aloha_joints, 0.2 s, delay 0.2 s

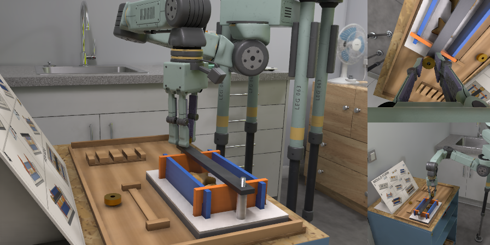R joints 43 104 -84 107 -75 91 -24, 690 97 899, 0 0 -100, 100 -4 0, 27. Torso joints 618. Base. Camera 1311 523 1095, -80 -56 -22, -57 82 2
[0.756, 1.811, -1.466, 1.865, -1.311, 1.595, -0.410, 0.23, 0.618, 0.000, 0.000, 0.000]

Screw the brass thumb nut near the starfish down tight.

[0.762, 1.891, -1.524, 1.866, -1.254, 1.519, 0.399, 0.15, 0.618, 0.000, 0.000, 0.000]
